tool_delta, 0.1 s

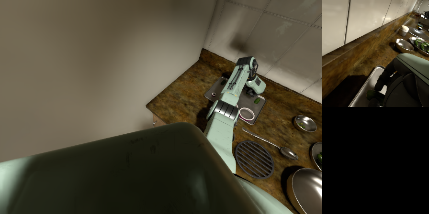R 579 646 524, 14 97 22, 83 1 -56, 8, tips 22 36 129, 24 74 131, 8 52 79, -13 49 71. Base. Head 76 58. Camera 1526, 0 85 53, 100 0 0

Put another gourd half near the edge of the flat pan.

R501489467498500495492t500505498i500496498m500500498r500501498 B500500500
